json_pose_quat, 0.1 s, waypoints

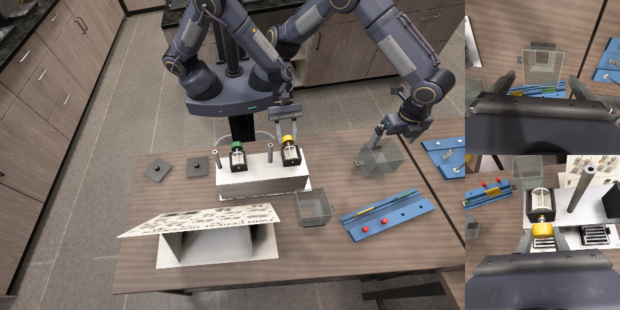R 405 164 166, 70 1 -71, 1 -100 0, 40. L 478 484 179, 0 0 -100, -2 100 0, 110. Base. Camera 896 22 832, -56 -7 -83, 6 99 -13
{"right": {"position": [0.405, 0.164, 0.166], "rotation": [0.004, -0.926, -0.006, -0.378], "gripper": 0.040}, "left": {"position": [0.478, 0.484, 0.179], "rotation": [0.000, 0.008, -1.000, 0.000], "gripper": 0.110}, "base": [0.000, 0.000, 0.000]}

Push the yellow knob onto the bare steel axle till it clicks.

{"right": {"position": [0.416, 0.164, 0.165], "rotation": [0.005, -0.924, -0.005, -0.382], "gripper": 0.031}, "left": {"position": [0.479, 0.484, 0.179], "rotation": [0.001, 0.008, -1.000, 0.000]}, "base": [0.000, -0.001, 0.000]}
